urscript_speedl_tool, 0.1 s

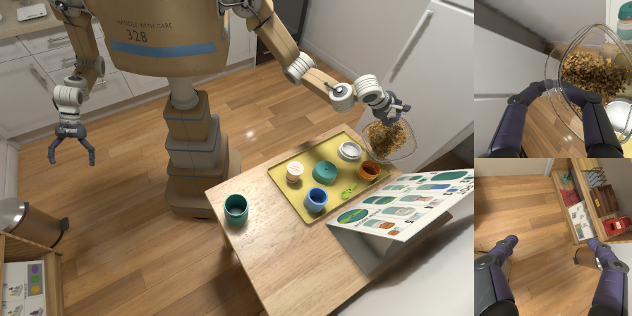R -622 668 466, -18 78 -60, -94 -31 -12, 106, tips 0 -62 146, 0 61 147. L 570 585 591, 78 61 13, -41 65 -64, 0, tips 0 6 145, 0 -6 146. Base. Camera 805, -2 82 58, 100 2 0

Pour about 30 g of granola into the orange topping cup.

speedl(in_tool([0.000, 0.000, 0.000, 0.00, 0.00, 0.00]), a=5) # right
rq_move(40) # right
set_thumb([0.000, 0.000, 0.000]) # right
set_index([0.000, 0.000, 0.000]) # right
speedl(in_tool([0.013, 0.024, -0.015, 0.24, -0.01, 0.19]), a=5) # left
rq_move(255) # left
set_thumb([0.000, 0.000, 0.000]) # left
set_index([0.000, 0.000, 0.000]) # left
set_base([0.000, 0.000, 0.00])
